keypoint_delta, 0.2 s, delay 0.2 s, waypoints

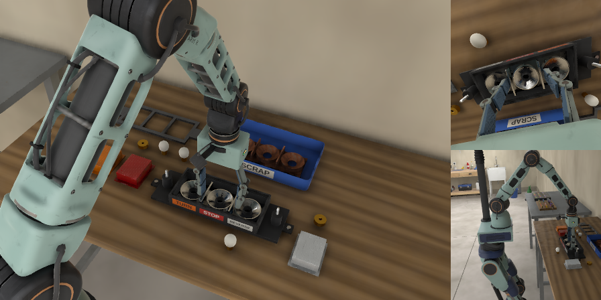R 19 754 660, -1 100 0, -92 -1 38, 83. Base. Camera 1660, 3 68 73, 100 -4 0

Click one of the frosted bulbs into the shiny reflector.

R500474501504500496496501499 B500500500
